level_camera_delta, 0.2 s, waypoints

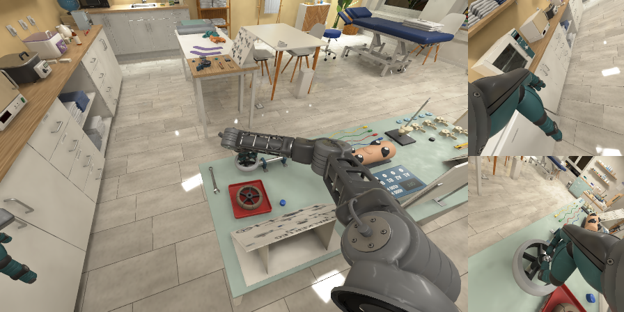R 66 673 609, 0 100 0, 82 0 57, 9, tips 17 30 106, 18 63 108, 7 44 71, -10 41 63. L -410 376 91, 0 100 0, 86 0 -51, 96, tips 15 12 123, 21 -106 124, 4 -106 125, -13 -107 122. Head -60 47. Camera 767, 0 73 68, 100 0 0

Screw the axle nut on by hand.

R501501503499395501499t501499500i500499500m500500502r500499503 L501500500500500500500 E501500
